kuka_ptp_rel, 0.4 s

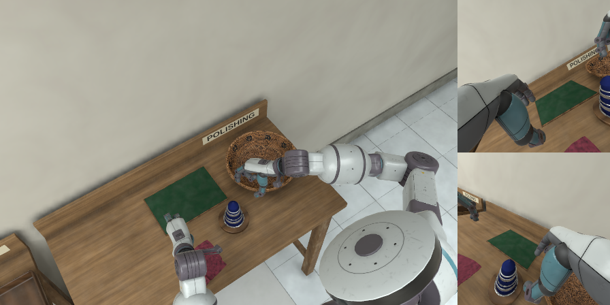R joints 59 55 -47 125 45 -61 56, 641 -126 182, 6 34 -94, 98 17 12, 45, tips 21 14 150, 21 104 152, 9 54 92. L joints 30 27 -11 131 20 -76 21, 647 177 176, 33 -13 -94, -93 14 -34, 74, tips 21 -11 153, 30 -105 155, 6 -105 154. Torso joints 505. Base. Camera -5 421 1619, 46 -34 -82, -63 -78 -4

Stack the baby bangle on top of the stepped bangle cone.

R: PTP_REL {A1 -9.07, A2 9.04, A3 4.31, A4 6.83, A5 -16.00, A6 2.65, A7 7.81}
R: GRIP(62.1)
R: SET_thumb({thumb_x 3.1, thumb_y -10.3, thumb_z -0.2})
R: SET_index({index_x 0.1, index_y 8.0, index_z -0.9})
L: PTP_REL {A1 0.06, A2 -0.02, A3 -0.04, A4 -0.04, A5 -0.02, A6 -0.03, A7 0.00}
L: GRIP(73.9)
